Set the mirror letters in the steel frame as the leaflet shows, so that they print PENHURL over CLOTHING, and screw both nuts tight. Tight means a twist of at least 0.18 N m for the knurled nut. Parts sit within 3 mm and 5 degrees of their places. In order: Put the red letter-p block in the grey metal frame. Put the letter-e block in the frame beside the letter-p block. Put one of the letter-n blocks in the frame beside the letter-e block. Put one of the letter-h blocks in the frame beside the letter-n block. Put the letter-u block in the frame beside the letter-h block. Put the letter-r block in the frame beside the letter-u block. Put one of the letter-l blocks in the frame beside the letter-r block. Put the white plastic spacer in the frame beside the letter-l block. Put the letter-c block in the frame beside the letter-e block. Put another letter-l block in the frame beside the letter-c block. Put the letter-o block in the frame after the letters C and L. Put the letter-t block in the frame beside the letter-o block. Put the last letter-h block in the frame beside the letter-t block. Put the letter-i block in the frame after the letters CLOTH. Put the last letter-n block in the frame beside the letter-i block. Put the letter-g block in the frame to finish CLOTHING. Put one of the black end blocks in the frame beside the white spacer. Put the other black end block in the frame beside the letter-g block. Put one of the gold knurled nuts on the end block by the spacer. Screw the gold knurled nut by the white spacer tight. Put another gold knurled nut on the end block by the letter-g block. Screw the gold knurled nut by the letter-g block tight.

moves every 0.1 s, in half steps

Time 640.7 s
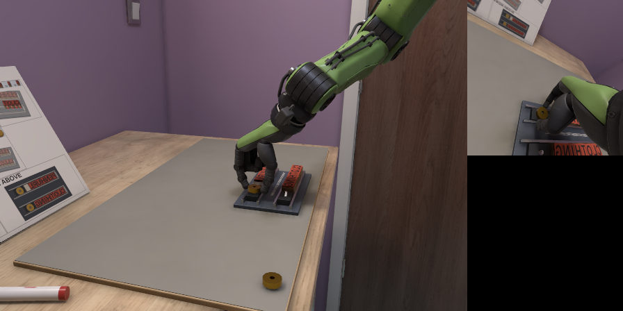C517 R511573428501600499422501562016t515525624i515569625m506544570r490542563e579501466

R499500498501402502500t500499500
R501500498500402500500m500500502
R501500498501408498500m500500502
R501500498501418498500t500504500i500498500m500500503
R502500499499442498500i500496500
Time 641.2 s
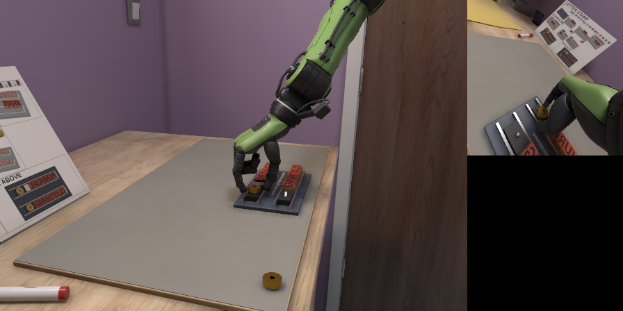C517 R511573428501600502403501478018t515524624i515570625m506543573r490541566e569478478

R500498500498466499500t500504500
R500498500500490500500t500504500i500496500
R500500500500512500500t501505499i501494499r500500499
R501500498500540500500t501515495i502484495m500500497r500500497
R502500499499564502500t502520493i503478492
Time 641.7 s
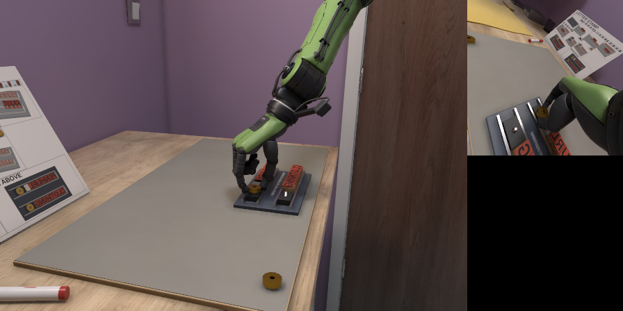C517 R510573428501600502403501475010t515530624i516566625m506544574r490541565e568476478

R501500498499582502500m500500497r500500497
R499498498498592501500t504520493i504479492m500500497r500500497
R499498498498598501500t504521492m500500497r500500497
R499498496498598499500t504522492i503478492m500500497r500500497
R497498497499592498500t505522493i501479493m500500497r500500497
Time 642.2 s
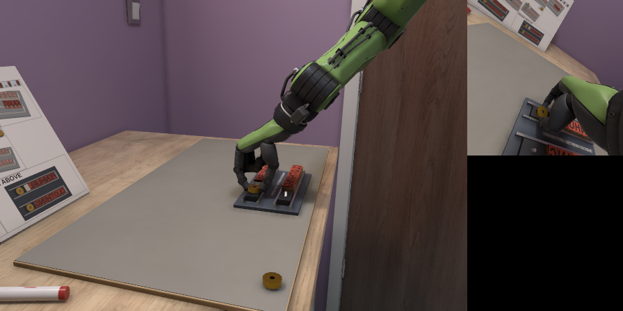C517 R511573428501600499414501552007t512532623i517564624m506544568r490541560e580499467

R498498499499582498500t505517495i501483495
R498498499501560498500t502507498i502494498m500500501r500500501
R500500500501536498500t501500500i502501500
R500500500500510500500t502499500i501502500
R500498500500490500500t503499500i501502500
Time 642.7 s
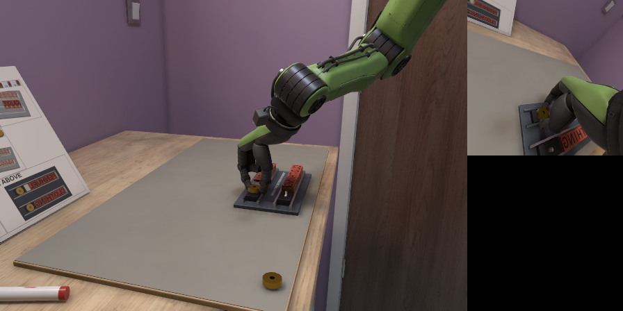C517 R511573427502600499445502584010t510529623i517565625m507544568r490541560e578510457

R500498500500462500500
R498500501501436502500
R500502500501416502500i500499499
R502500499501408502500t501501499i500498500
R502500499501404502500
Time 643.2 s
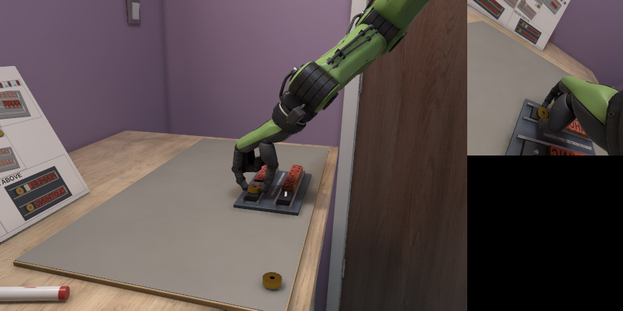C517 R510573428501600500409501541012t513528623i518566624m507544568r490541560e579496470

R501500498500402500500t500501499
R501500498501408498500
R501500498501418498500t502497501i497502500m500500506r500499506
R502500499499442498500t503508499i499490497m500500504r500500504
R502500499499466498500t504520494i502478492m500500501r500500501
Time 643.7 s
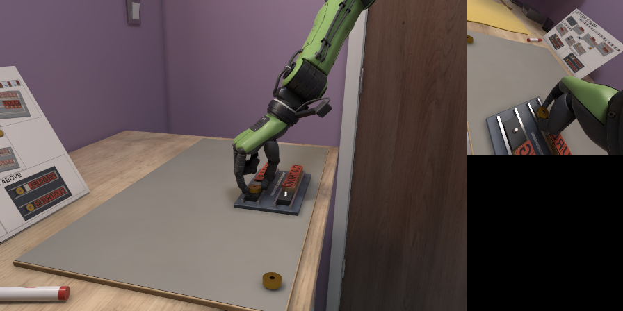C517 R511573427501600502405501469012t514528623i516566625m507543572r490540565e567475478

R502498499500492500500t504530489i505470487m500500497r500500497
R500498500500512500500m500500497r500500497
R500500500498540501500t503527489i505470487m500500497r500500497
R500500500499564502500t503526490i506472488m500500497r500500497
R502500499499582502500t502524491i504475490m500500497
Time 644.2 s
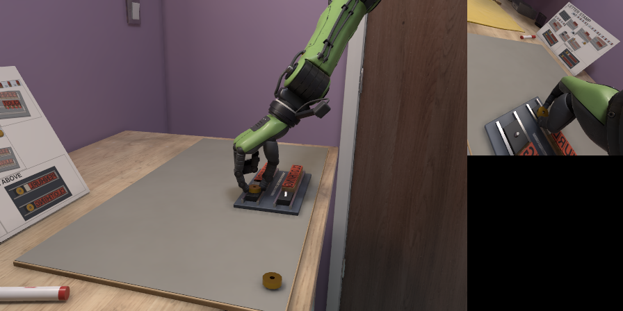C517 R511573427501600501402501481007t515531623i515564624m507544569r490540561e571480478

R500500500498592501500t502521492i504478492m500500497r500501497
R498500501498598501500t502518493i504480493m500500497
R498500501499598498500t501517495i503482494m500500497
R498500501499590498500t501515495i503483494m500501498r500501499
R499498502501580498500i502484495
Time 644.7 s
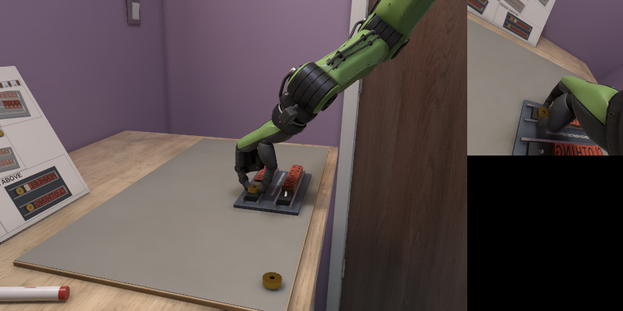C517 R511573427501600498424502565008t514531623i516564625m507544564r490541557e580504463

R499498502501558498500t502514496m500501499r500501499
R501500502501534498500t503514496i502485495r499501499
R501500502502516499500
hold
Rt504516495i502484495
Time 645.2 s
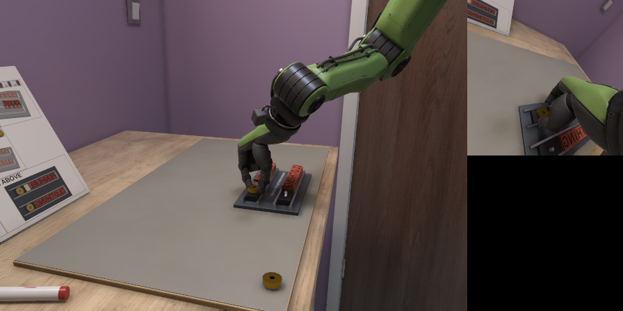C517 R511573427501600498447502585009t514530623i516564624m507545563r489543556e578511456

hold
Rt504518494
hold
hold
R501502502t504517495i501485495
hold
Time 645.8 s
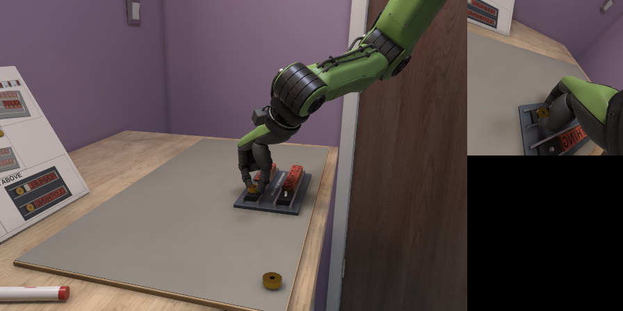C517 R511573427501600499447502584009t514530624i516563625m507545563r489543556e578510456

Rt504516495i501486495
Rt503515495i502487496
Rt503514496i502488497
R501500502500496500500t501508498i501494498
R501500502500490500500t500501500i500499500
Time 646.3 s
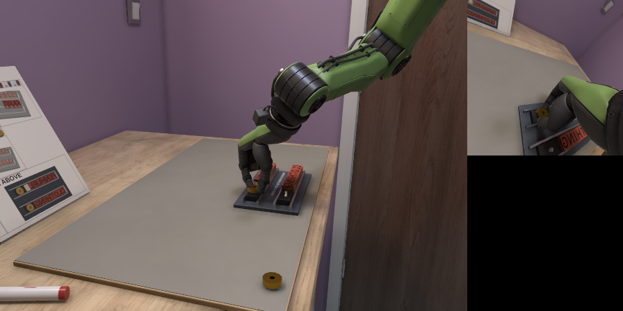C517 R511573427501600499445502583010t515529624i516563625m507545563r489543556e578510457

R501500502500472500500t500499500i500501500
R501500502499448502500t500498500i500503500
R501500502499426502500t499498500i500503500
R500500500501412502500
R499500498502404501500i500501500
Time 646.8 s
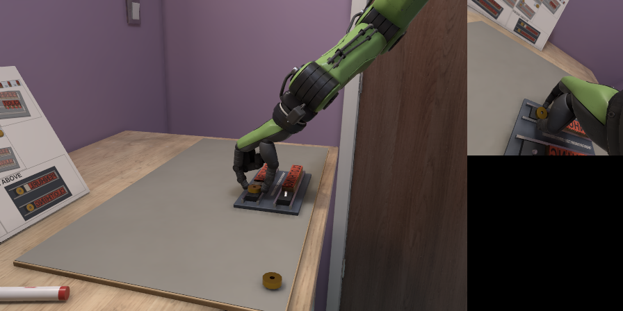C517 R511573428501600500409501541015t515526624i515567625m507545563r489543556e579498468

R501500496502400499500t500499500m500499502r500499502
R501500496502404499500i500501500m500499506r500499505
R501500498501412498500t500498500i499502500r501497507
R501498498499428498500m500500506r501498506
R501498498498454499500m499500506r501499505
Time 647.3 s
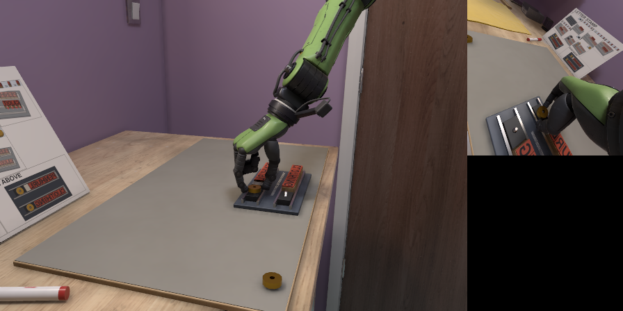C517 R511573428501600502405501468017t515524624i515569625m507544570r490540563e568476478

R499500498498476499500i500501500r500500503
R500500500500490500500m500500502
Rm500500502
hold
hold
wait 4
